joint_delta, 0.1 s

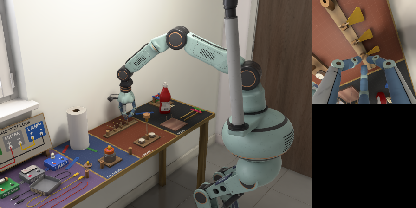R joints -20 52 72 -5 47 85, 549 218 64, 0 0 -100, 48 -88 0, 16, tips 0 -16 147, 14 8 147, -13 8 147. Torso joints 219. Camera -777 1593 1021, 57 -70 -42, -77 -63 0

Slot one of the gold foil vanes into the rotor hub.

R501514496499490500488t500504498i495497498m505497498
